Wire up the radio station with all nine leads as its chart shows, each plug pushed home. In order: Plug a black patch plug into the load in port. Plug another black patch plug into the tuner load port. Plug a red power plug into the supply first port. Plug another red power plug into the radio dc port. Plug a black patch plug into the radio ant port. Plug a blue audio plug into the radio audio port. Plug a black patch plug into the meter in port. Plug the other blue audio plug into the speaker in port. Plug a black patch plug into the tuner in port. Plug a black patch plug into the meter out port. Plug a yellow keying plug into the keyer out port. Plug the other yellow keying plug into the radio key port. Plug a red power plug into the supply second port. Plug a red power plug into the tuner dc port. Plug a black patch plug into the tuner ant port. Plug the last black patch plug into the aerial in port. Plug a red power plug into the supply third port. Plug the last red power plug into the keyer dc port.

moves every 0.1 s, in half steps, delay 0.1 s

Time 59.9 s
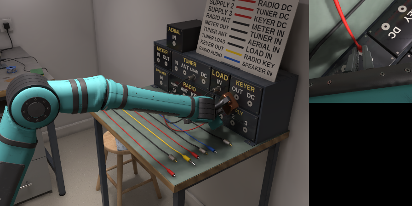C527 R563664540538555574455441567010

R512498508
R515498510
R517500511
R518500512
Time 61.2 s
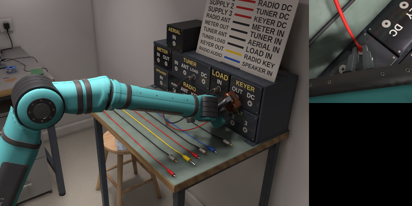C527 R565664542537555574455441567010

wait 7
R497496501500500500510
hold
hold
R496484485501502498500
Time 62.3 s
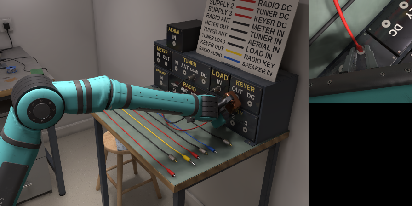C527 R565664542537556574455441567020

R491462463
R492430440501502496500
R498402424499500497500
R500380432499496497500
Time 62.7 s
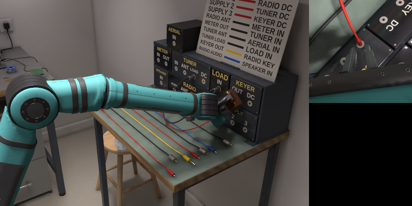C527 R564658537539555574455441567020

R496366452498490496500
R478366490498482492500
R457370526498472486500
R435394557498464483500
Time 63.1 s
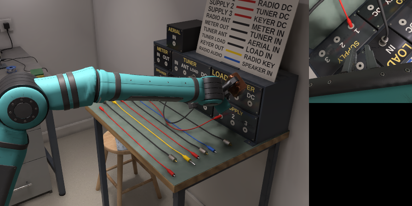C527 R563638530536554576450443565020

R424424574495458481500
R416456583496454480500
R413476586496452479500
R414490587498452478500
